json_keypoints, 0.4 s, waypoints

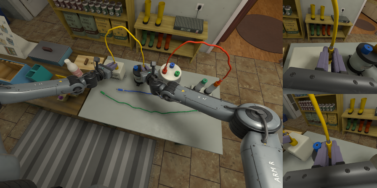R 662 114 166, 78 51 -37, 55 -84 0, 14. L 646 312 150, 90 -24 -37, -26 -97 0, 14. Base. Camera 219 15 736, 41 11 -91, 25 -97 0
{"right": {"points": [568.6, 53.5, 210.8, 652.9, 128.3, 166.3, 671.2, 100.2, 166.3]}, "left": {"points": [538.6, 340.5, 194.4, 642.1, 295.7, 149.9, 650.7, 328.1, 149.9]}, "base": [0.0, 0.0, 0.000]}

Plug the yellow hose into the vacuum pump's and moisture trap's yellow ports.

{"right": {"points": [568.5, 53.2, 210.7, 647.0, 136.9, 166.3, 676.8, 91.2, 166.3]}, "left": {"points": [538.6, 340.6, 194.3, 639.2, 285.5, 149.9, 653.3, 338.1, 149.9]}, "base": [0.2, 0.0, 0.000]}
